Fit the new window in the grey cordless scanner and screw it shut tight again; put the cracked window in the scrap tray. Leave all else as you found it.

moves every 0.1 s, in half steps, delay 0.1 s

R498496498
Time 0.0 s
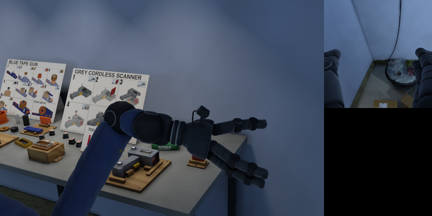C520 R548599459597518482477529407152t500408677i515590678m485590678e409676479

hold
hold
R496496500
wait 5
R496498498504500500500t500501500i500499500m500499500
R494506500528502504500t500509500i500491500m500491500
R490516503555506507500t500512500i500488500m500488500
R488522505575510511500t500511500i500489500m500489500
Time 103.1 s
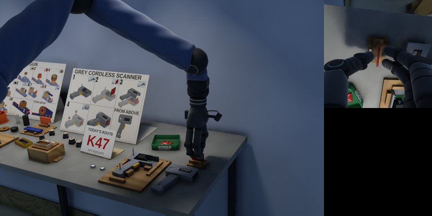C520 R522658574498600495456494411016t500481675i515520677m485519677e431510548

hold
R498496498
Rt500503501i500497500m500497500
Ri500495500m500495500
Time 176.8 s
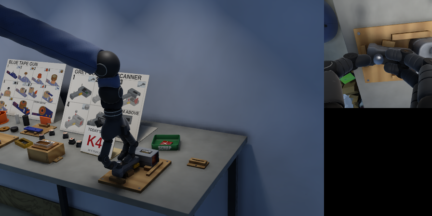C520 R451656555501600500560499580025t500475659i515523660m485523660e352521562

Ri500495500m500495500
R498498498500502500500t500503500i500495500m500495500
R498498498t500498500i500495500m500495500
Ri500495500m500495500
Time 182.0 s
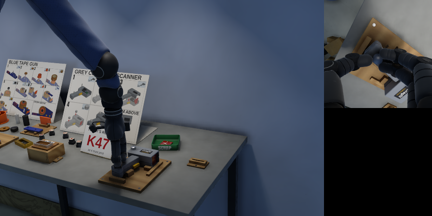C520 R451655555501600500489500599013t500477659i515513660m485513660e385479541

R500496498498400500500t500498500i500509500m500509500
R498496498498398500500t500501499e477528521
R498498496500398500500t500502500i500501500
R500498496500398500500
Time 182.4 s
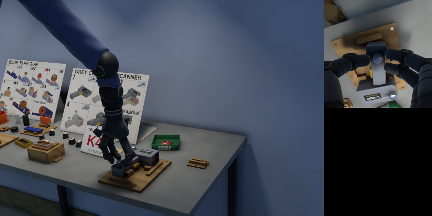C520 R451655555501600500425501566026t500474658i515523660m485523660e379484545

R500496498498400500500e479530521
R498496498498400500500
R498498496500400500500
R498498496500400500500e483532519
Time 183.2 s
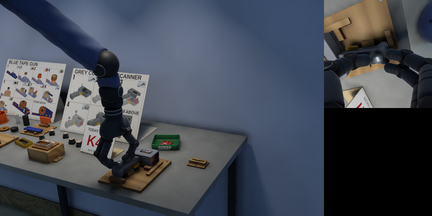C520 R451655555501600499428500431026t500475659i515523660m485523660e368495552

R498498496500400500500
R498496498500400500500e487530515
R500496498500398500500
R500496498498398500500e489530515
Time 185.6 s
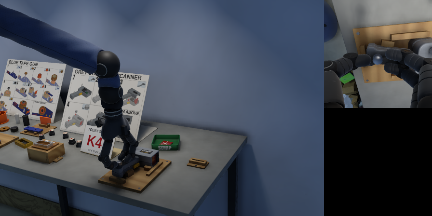C520 R451656555502600500560499580025t500475659i515523660m485523660e352521562

hold
R498498498500502500500t500504500i500495500m500495500
Rt500499500i500495500m500495500
R498498498500502502500t500498500i500495500m500495500
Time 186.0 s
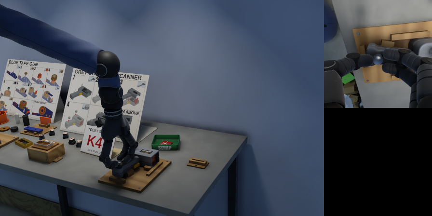C520 R451656555502600500561499580016t500480659i515518660m485518660e352521562

Ri500495500m500495500
R498496498502502500500i500495500m500495500
R498496498i500495500m500495500
Ri500495500m500495500
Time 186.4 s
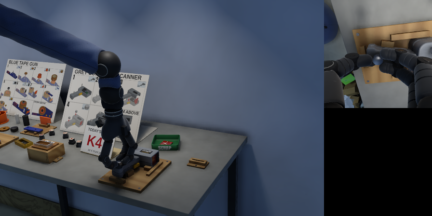C520 R451656555501600501562499579012t500478659i515512660m485513660e353521562

R498496496500502500500i500495500m500501500
R498496496500510500500t500504499i500500499m500499499
R498498496500522500500t500506498i500499498m500498498
R498498498500548500500t500504499i500500499m500498499e510494499
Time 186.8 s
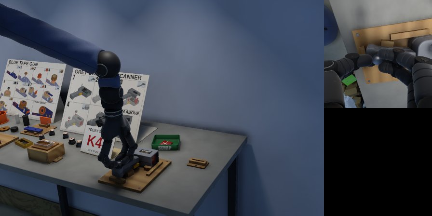C520 R451656555501600501565499576009t500479659i515509660m485512660e353520562

R498496498500578500500i500499499
R500496498502594500500t500503499m500498499e516478495
R500496498502598500500t500503498i500498499m500497498
R498496498502598500500t500504498m500496498e516476493
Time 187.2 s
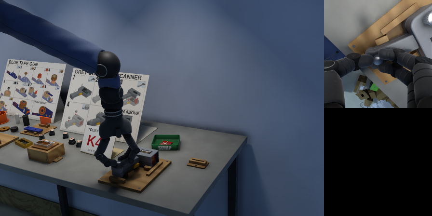C520 R451656555501600501596499528008t500480658i515509659m485512660e355517561

R498496498500596500500i500497499
R498496498502598500500t500504498e516478493
R498496498502598500500t500506498i500496498m500494497
R498496498502598500500e520476493
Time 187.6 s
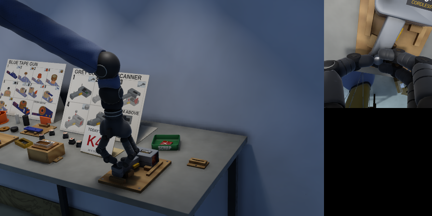C520 R451656555501600501591499458007t500481658i515509659m485512660e357511559

R498496498500598500500i500496498m500493497
R498496498500598500500
R498496498500596500500e518480493
R498496498502598498500
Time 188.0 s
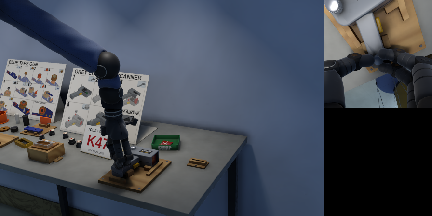C520 R451656555501600500540500409006t500482658i515509659m485511660e361506557

R498496498502598498500e521478491
R498496498502598500500
R498496498502598500500
R498496498500598500500e524482492
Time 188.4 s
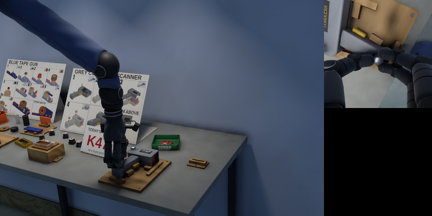C520 R451656555501600500470501405006t500482658i515509659m485511660e365500554

R496496498500598500500
R496496498502598500500e527476488
R498496498502598500500
R498496498500598500500
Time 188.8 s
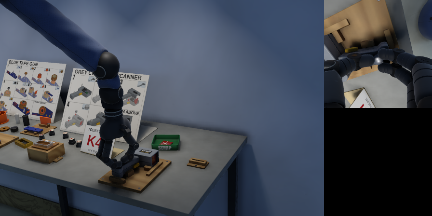C520 R451656555501600500414501448006t500482658i515509659m485511660e369495552

R498496500500598500500e529482490
R496496500502598500500
R496496498502600500500e533478486
R498496498500602500500
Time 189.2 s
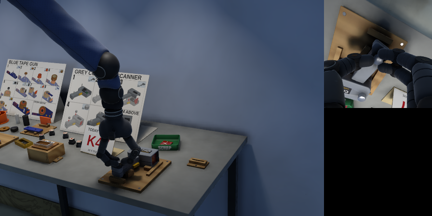C520 R451656555501600500402501518005t500482658i515509659m485510660e374490549

R498496498500604500500e533480486
R498494500502604498500
R498496498502602500500e535480486
R498496498502600500500i500497499
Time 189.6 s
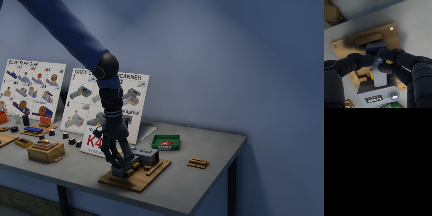C520 R451656555501600500441501581005t500482658i515509659m485510660e380484545

R498496498500600500500e539482485
R496496500500586500500
R498496500502550500500
R498496498500518500500
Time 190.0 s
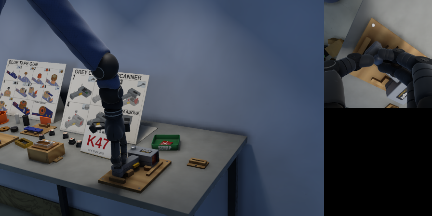C520 R451656555501600500503500600006t500482659i515509660m485511660e386479541

R498496498500502500500
hold
hold
Rt500503498i500498499m500496497
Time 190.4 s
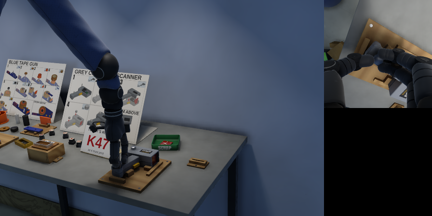C520 R451656555501600500506500600006t500482659i515509660m485511661e387479541

R498496498500498500500t500501500i500499500m500499500
R498494498500492500500t500499500i500501500m500501500
R498492498500480500500t500498500i500503500m500503500
R498492498500448500500t500497499i500504499m500504499
R498494498500418500500t500495500i500507500m500507500e481522517
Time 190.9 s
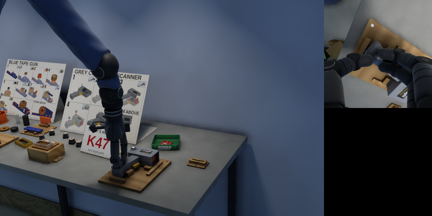C520 R451656555501600500499500600009t500480659i515510660m485512661e386479541

R500496498500404500500t500493499i500512500m500511499
R500496498500402500500t500497500m500508500e479528521
R500496498500400498500
R500498496500400498500t500502500e479528521
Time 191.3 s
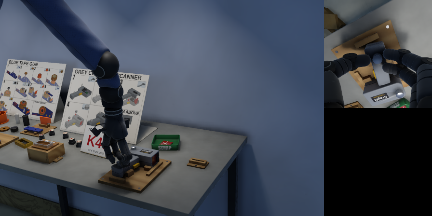C520 R451655555500600500438500579025t500474658i515520660m485522660e380483544

R498498496498402500500
R500496496498402500500
R498496498500402500500e483530519
R498498498500402500500
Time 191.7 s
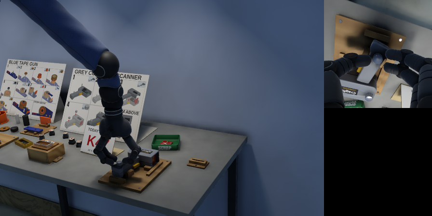C520 R451655555501600500401501517025t500476658i515523660m485523660e374488548

R500498498500400500500e485530519
R498498498500400500500
R500496498500402500500
R498496498500402500500e485530517
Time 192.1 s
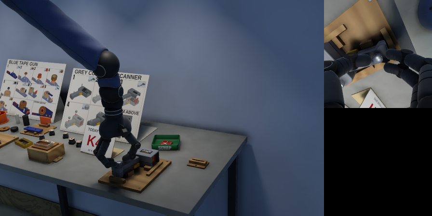C520 R451655555501600500415500447025t500476658i515523660m485523660e369494551

R498496498500400500500
R498498496500400500500e487532517
R500498496500402500500
R500498498500402500500e489530515
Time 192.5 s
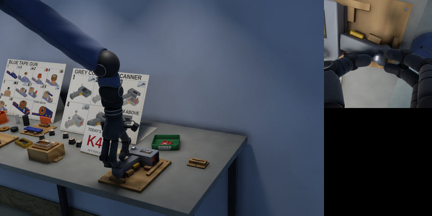C520 R451655555501600500473500404025t500476658i515523660m485523660e365499554

R498496498500400500500
R498496498498402500500e487532515
R498496498498400500500
R500498498500402500500e491532515
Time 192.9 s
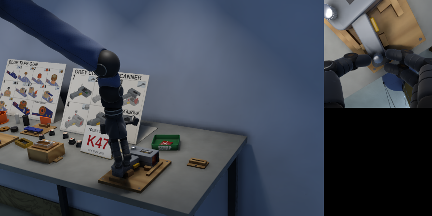C520 R451655555501600500544499410025t500476658i515523660m485523660e361505556

R500498496500400500500e493528512
R500498498500400500500
R498498498500402500500e493528510
R498500498500422500500
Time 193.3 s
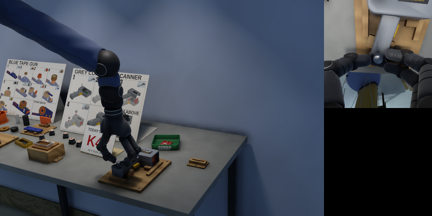C520 R451655555501600500593499462025t500476658i515523660m485523660e357511559

R498500498500444500500
R500500496500470500500
hold
hold
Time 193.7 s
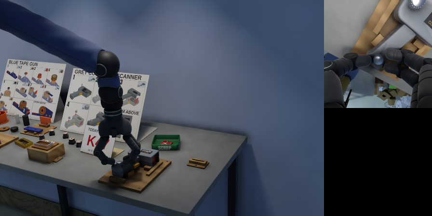C520 R451656555501600500600499505025t500476658i515523660m485523660e355514560

R498496498500500500500
Rt500503500i500498500m500497499
Rt500505500i500495500m500495499
R500498498500502502500m500495500
Rt500504500i500495500m500495500
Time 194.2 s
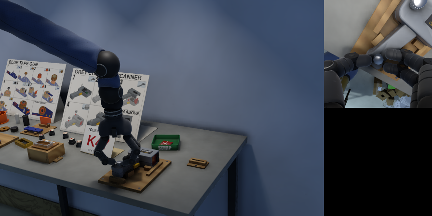C520 R451656555501600500600499506021t500478658i515521660m485521660e355514560

R500496498502502502500i500495500m500496500
Rt500498500i500495500m500495500
R500496498t500497500i500495500m500495500
Ri500495500m500495500
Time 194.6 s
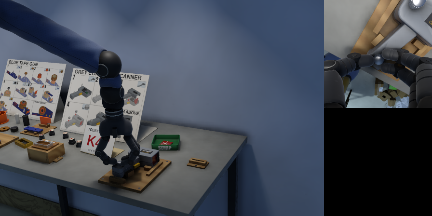C520 R451656555500600500600500505012t500481658i515515660m485515660e357514560

R498498498500502500500i500495500m500495500
Ri500495500m500501500
R498496498500502500500t500502500i500500501m500499500
R498496498500512500500t500504499i500499499m500499499
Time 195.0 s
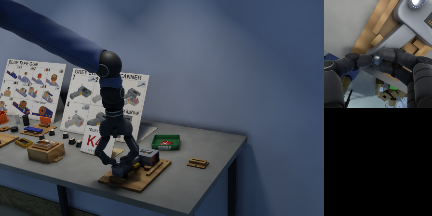C520 R451656555500600500600500504010t500478658i515510660m485511660e357514560

R498496498500524500500t500506498i500498498m500496498
R498496498500552500500t500506497i500496497m500495497e512490497
R498498498500582500500m500495498
R500496498500596500500t500506498i500495498m500494498e520480495
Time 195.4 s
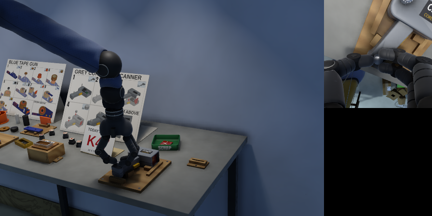C520 R451656555500600500599500483007t500481658i515510660m485511660e358512559

R498496498500600500500m500494497e520476493
R498496498500602498500t500507497i500495498m500493497
R498496498500602498500e519478491
R498496498500602500500t500508496i500494497
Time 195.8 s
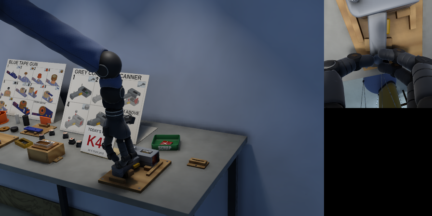C520 R451656555500600500563500422005t500482658i515509659m485510660e361507557

R498498496500602500500m500492497
R498498498500600500500e522482493
R498496498500600500500
R498498498500602500500e523476490
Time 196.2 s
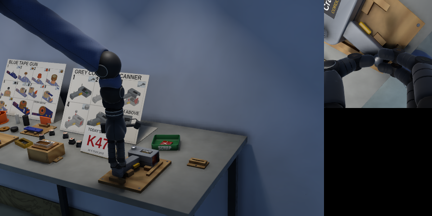C520 R451656555500600500494500400005t500482658i515509660m485510660e365501555

R498498498500602498500
R498498498500600500500e523478490
R496498498500600500500
R498498498500600500500e529478488
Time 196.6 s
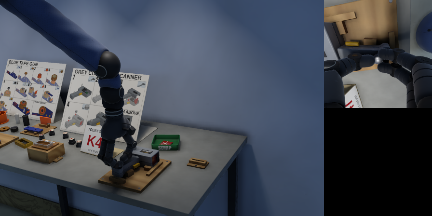C520 R451656555500600500427500431004t500483658i515509660m485510661e369495552

R498498498500600500500
R498498498500602500500e531478488
R498498498500602500500
R498496498500600500500e531480488
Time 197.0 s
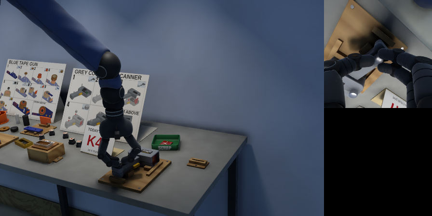C520 R451656555500600500400500498004t500482658i515509660m485510661e375490549

R498498498498600500500
R496498500498600500500e533482486
R496498498500602500500
R498498498500602500500
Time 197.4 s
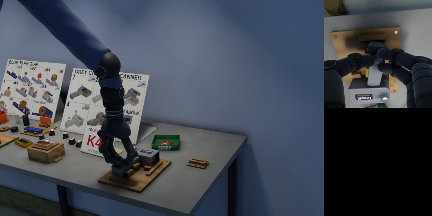C520 R451655555500600499425500566004t500482658i515507659m485511661e380484545

R498500500500600500500t500507497i500499500m500491494e535486488
R498500500500600500500t500506498i500502502
R498500500500576500500
R498500500500538500500
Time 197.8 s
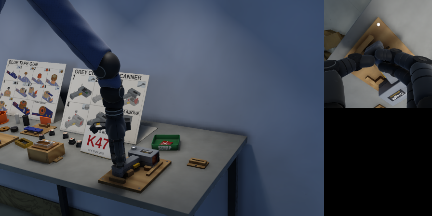C520 R451655555500600500489500599002t500483657i515503657m485512662e387479541

Rt500507498m500488493
Rt500505499i500505504m500490494
Rt500503500i500507505m500492495
R498500500t500501500i500503502m500496498
R498498498t500499500i500500499m500500499
Rt500498500i500502500m500502500
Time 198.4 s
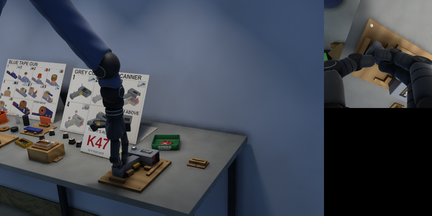C520 R451655554499600500506500600001t500484657i515503657m485512662e388478540

Rt500497500i500503500m500503500
R498496498t500496500i500505500m500505500
Rt500491501i500515502m500512500
Rt500493501i500519503m500514499
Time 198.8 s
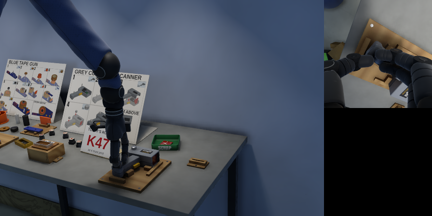C520 R451655554500600500506500600007t500480657i515505656m485514661e388478540

Rt500497501i500518503m500509499
Ri500509503m500502500
Rm500499500
Ri500500501m500498500
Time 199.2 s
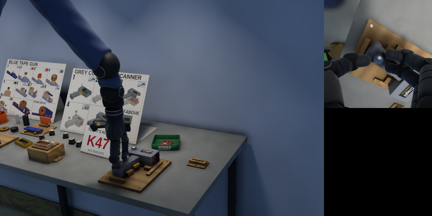C520 R451655555499600500506500600026t500476658i515524660m485524660e388478540

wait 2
Rt500499500i500501500m500501500
Rt500490501i500509500m500509500
R498496498t500488502i500512501m500512501
hold
R498494498i500506501
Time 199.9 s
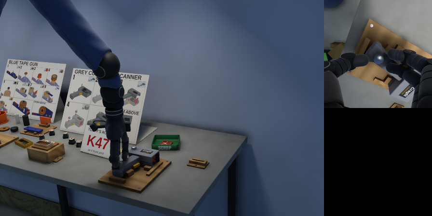C520 R451655555499600500506500600039t500468659i515530660m485530661e388478540

R498484498
R498470498t500499500e499484488
R498448498e492470474
R500430498504498498500e480458465
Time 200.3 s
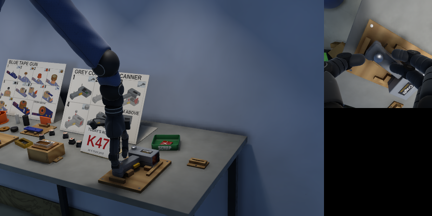C520 R451652555499600500506500600049t500463660i515535661m485535661e387476538

R498422496511490491500e465452458
R496428494519482485500
R498440494525480480500
R498450494527478480500
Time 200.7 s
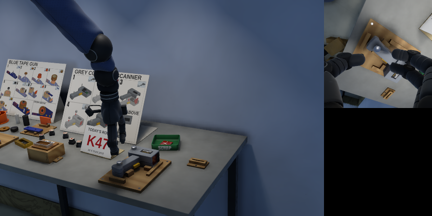C520 R451638554505600508499492600049t500463660i515535661m485535661e379465529

R498458494525480478500
R498460494525480476500
R496460496525480476500
R496460494523480477500e485484479
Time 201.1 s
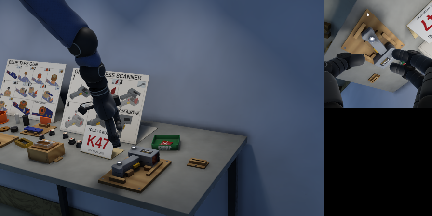C520 R451629554517594528481475595049t500463660i515535661m485535661e370459522

R498462494522482475500e489486483
R498464494520482475500
R498476496513490485500
hold
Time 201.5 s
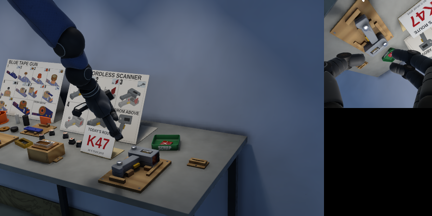C520 R451621554528584546463466586049t500463660i515535661m485535661e366455517

hold
hold
hold
hold
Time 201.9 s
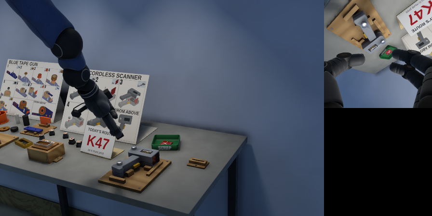C520 R451620554529583548461464585049t500463660i515535661m485535661e366455516

hold
hold
hold
hold
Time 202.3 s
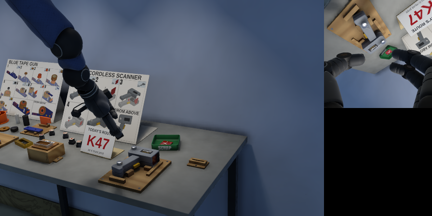C520 R451620554529583548461464585049t500463660i515535661m485535661e366455516

hold
hold
hold
hold
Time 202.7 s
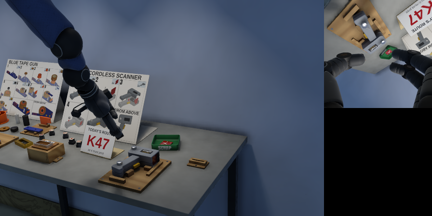C520 R451620554529583548461464585049t500463660i515535661m485535661e366455516

done
